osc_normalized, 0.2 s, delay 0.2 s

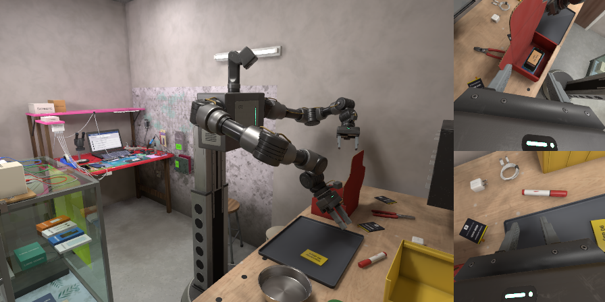R 651 -109 82, 70 -8 -71, -11 -99 0, 43. L 540 347 286, 20 -68 -71, -96 -29 0, 70. Base. Camera 824 -1093 571, -58 78 -23, 80 60 0

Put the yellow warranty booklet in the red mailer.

[0.020, -0.027, -0.006, -0.001, -0.011, -0.043, 0.21, 0.000, 0.000, 0.000, 0.000, 0.000, 0.000, -0.27, 0.000, 0.000, 0.000]
